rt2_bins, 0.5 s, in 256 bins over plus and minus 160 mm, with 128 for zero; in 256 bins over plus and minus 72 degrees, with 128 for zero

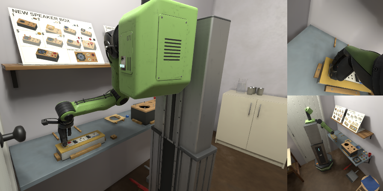R 290 -404 835, 1 5 -100, 0 -100 -5, 30, tips 15 24 124, 23 70 125, 6 70 125, -10 40 66. Base. Camera 311 381 1271, -52 -82 -25, -85 53 3

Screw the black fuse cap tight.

0 127 128 128 122 128 221 176 128 128 128 128 128 128 128 128 128 128 128 128 128 128 128
